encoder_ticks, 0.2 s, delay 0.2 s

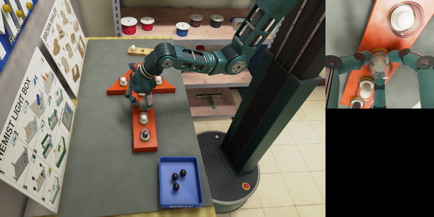R joints 4 12 97 -11 -70 -164, 512 -48 67, 1 0 -100, -94 33 -1, 31, tips 0 -23 151, 21 12 151, -21 12 151. Torso joints 816. Base. Camera 678 545 751, -26 -60 -76, -94 33 6
2092,2189,3147,1928,1253,177,31,0,-23,151,21,12,151,-21,12,151,816,0,0,2048

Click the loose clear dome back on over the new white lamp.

2091,2190,3104,1926,1286,185,16,0,0,139,-8,-5,132,8,-5,133,815,0,0,2048
